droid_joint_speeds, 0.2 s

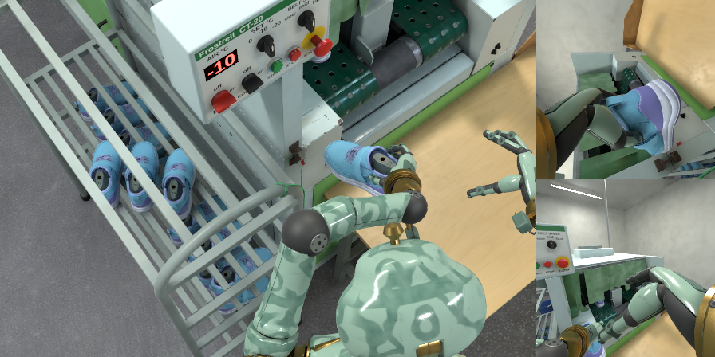R joints 155 64 69 116 97 45 -92, 409 -118 649, 33 75 -58, 94 -20 28, 81, tips 13 -10 103, 18 89 104, 3 90 105. L joints 136 -5 50 90 82 59 -130, 491 26 444, 35 58 -73, -86 52 0, 45, tips 14 -15 104, 19 -73 105, 3 -72 105. Torso joints 802. Camera -136 111 1623, 44 10 -89, 15 -99 -4

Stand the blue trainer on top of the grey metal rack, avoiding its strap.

[0.00, 0.00, 0.00, 0.00, 0.00, 0.00, -0.01, 0.00, 0.000, 0.000, 0.000, 0.000, 0.000, 0.000, 0.000, 0.000, 0.000, 0.51, 0.27, 0.19, 0.05, 0.55, 0.50, -0.31, 0.62, 0.000, 0.000, 0.000, 0.000, 0.000, 0.000, 0.000, 0.000, 0.000, 0.000]
